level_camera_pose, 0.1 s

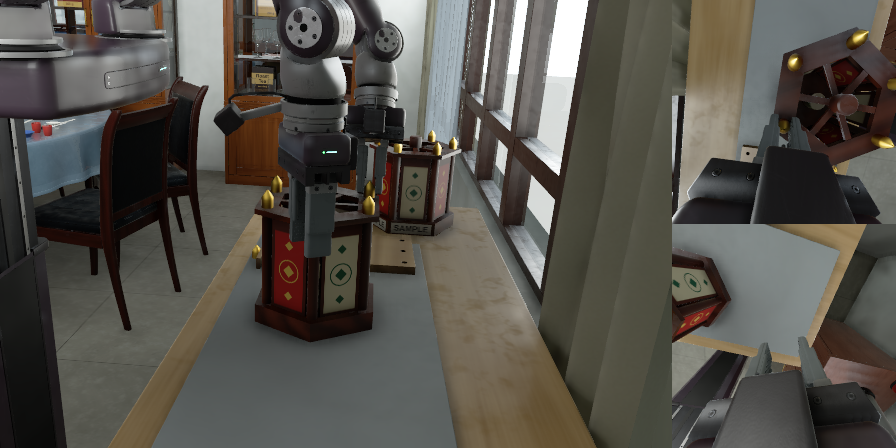R -18 240 647, 0 100 0, 37 0 -93, 40. L 65 261 948, -3 94 -33, -100 0 7, 17. Base. Camera 471, 1 32 95, 100 -4 0
R495560412500600500537500407040 L516565487497594467400500507017 B500500500

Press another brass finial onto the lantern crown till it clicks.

L516565487497594467400499507008
